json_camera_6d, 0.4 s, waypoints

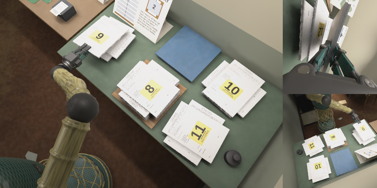R -332 -280 1216, 58 -71 39, 2 -47 -88, 11. Base. Camera 1160, -7 -35 -93
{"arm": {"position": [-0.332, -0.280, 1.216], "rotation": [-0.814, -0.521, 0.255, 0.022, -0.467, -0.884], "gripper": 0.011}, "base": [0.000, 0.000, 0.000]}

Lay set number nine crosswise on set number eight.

{"arm": {"position": [-0.251, -0.191, 1.146], "rotation": [-0.792, -0.549, 0.267, 0.003, -0.441, -0.897], "gripper": 0.000}, "base": [0.000, 0.000, 0.000]}
